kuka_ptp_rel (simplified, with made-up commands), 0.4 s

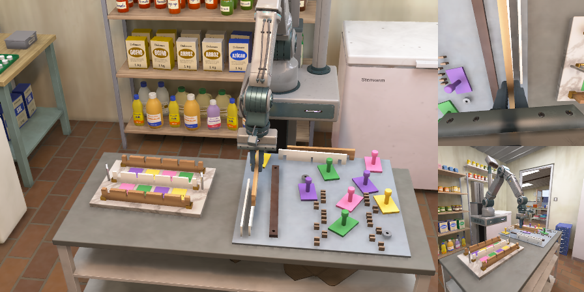R joints 2 35 -2 109 2 36 -7, 543 -34 110, 0 0 -100, 2 -100 0, 10. Torso joints 422. Base. Camera 1835 69 1009, -83 -14 -54, -14 99 -3

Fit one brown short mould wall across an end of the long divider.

PTP_REL {A1 8.65, A2 -3.09, A3 -0.66, A4 -0.37, A5 0.23, A6 3.43, A7 -7.70}
GRIP(0.0)
